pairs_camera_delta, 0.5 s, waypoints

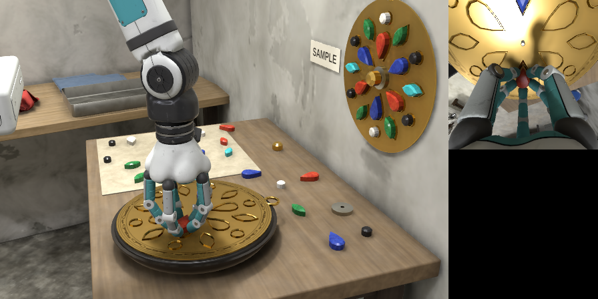R -70 120 782, 4 92 38, 38 34 -86, 26, tips 0 -23 147, 20 -6 147, 11 15 147, -13 18 148, -19 -7 147. Base. Camera 470, -3 -92 -38

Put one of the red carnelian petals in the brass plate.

position x=+0 y=+0 z=+2 grip=-15 thumb thumb_x=+0 thumb_y=+7 thumb_z=-3 index index_x=-10 index_y=-1 index_z=-4 middle middle_x=-6 middle_y=-7 middle_z=-4 ring ring_x=+5 ring_y=-9 ring_z=-4 little little_x=+7 little_y=+5 little_z=-4 | base forward=+0 left=+0 turn_left=+0.0
